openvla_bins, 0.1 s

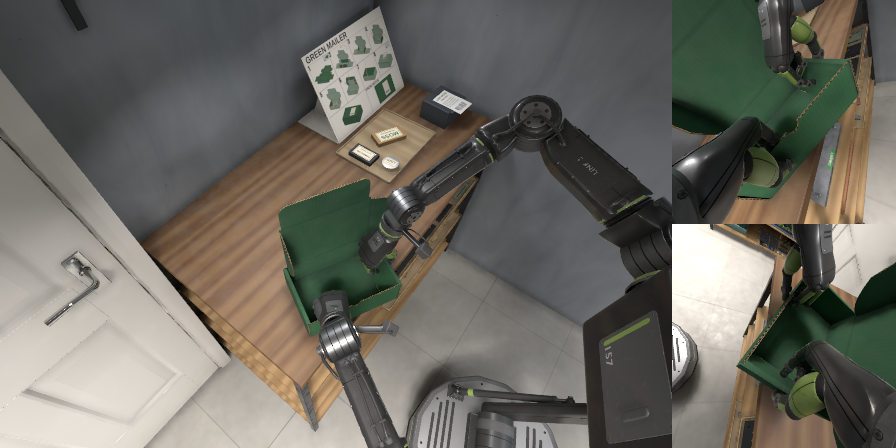R 121 109 968, 29 43 86, -86 51 3, 10, tips 15 30 123, 16 67 124, 6 43 70, -10 41 62, -21 40 56. L 5 226 905, -2 53 85, 13 84 -52, 0, tips 17 -41 123, 21 -54 126, 4 -50 123, -12 -46 120, -28 -51 109. Base. Camera 1770, 0 -58 -82

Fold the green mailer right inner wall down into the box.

129 128 128 129 129 127 1 128 129 128 128 127 128 128 128 128 128 128 128 128 128 127 128 128 128 128 128 128 1 128 128 128 128 128 128 128 128 128 128 128 128 128 128 128 128 128 128
